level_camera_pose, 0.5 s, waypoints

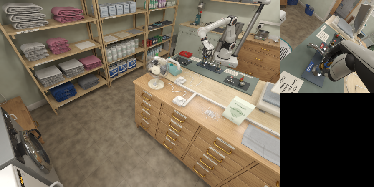R 809 677 1452, 0 100 1, 72 0 -70, 24, tips 22 43 176, 33 89 178, 9 89 178, -14 57 87, -30 57 79. Base. Camera 1662, 2 66 75, 100 -2 0
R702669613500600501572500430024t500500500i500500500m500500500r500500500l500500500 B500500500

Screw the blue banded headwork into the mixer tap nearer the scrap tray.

R703669613500600500493500400009t502521494i498490497m500489496r500501494l499502495
